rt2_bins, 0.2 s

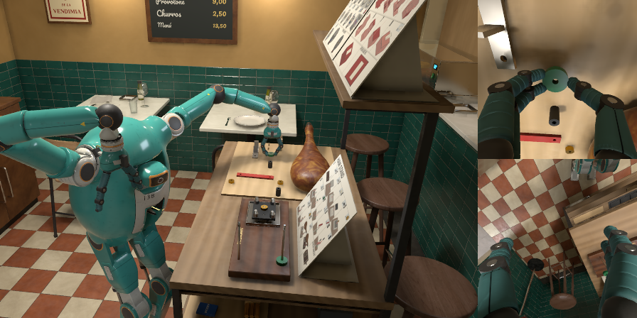R 301 -320 1194, 0 0 -100, 0 100 0, 126, tips 0 -75 146, 12 74 147, -12 74 147. L 308 719 932, 1 -1 -100, 92 39 0, 29, tips 0 23 145, 12 -25 146, -12 -23 147. Base. Camera 1078 -1000 1767, -44 79 -42, 87 50 1

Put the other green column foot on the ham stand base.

0 128 128 128 128 128 128 0 128 128 128 128 128 128 128 128 128 139 102 148 128 128 131 225 128 128 128 128 127 128 128 127 128 128 128 128
